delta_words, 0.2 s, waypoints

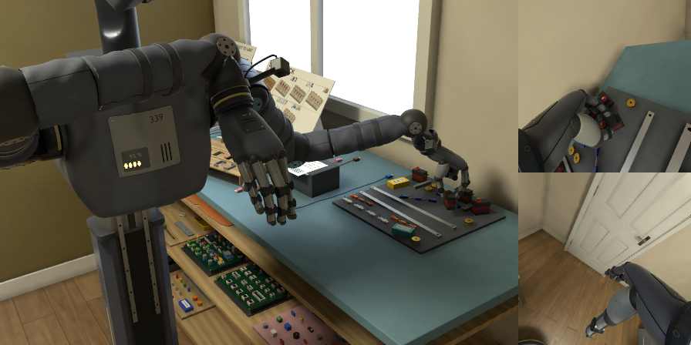R -7 376 773, 0 100 0, 50 0 -86, 96, tips 15 -12 123, 21 106 124, 4 106 125, -13 107 122, -28 104 102. L 469 675 1367, 0 100 0, -100 0 -1, 16, tips 15 -31 124, 24 -62 125, 6 -62 125, -10 -41 56, -22 -41 51. Base. Camera 1544, -2 40 92, 100 5 0

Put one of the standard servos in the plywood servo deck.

R right 0 L left 1 up 34 away 6 ccw 1 close 15t501489496i499506498m500505498r499499499l500500500 B500500500
